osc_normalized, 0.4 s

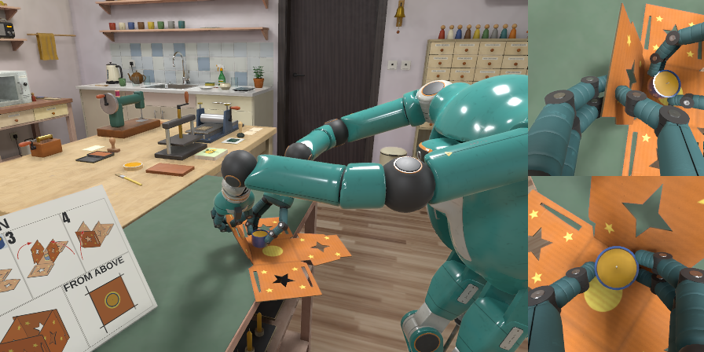R 593 -9 853, 46 41 -79, 67 -74 1, 38, tips 0 -28 146, 12 27 146, -12 28 146. L 670 40 911, 12 -60 -79, -97 -23 3, 0, tips 0 7 144, 12 -8 147, -12 -4 146. Base. Camera 631 859 1319, -5 -94 -33, -100 5 0

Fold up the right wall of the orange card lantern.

[0.000, 0.000, 0.000, 0.000, 0.000, 0.000, 0.62, 0.000, 0.000, 0.000, 0.000, 0.000, 0.000, 0.000, 0.000, 0.000, -0.018, -0.044, 0.007, 0.017, -0.079, -0.136, 1.00, 0.000, 0.000, 0.000, 0.000, 0.000, 0.000, 0.000, 0.000, 0.000, 0.000, 0.000, 0.000]
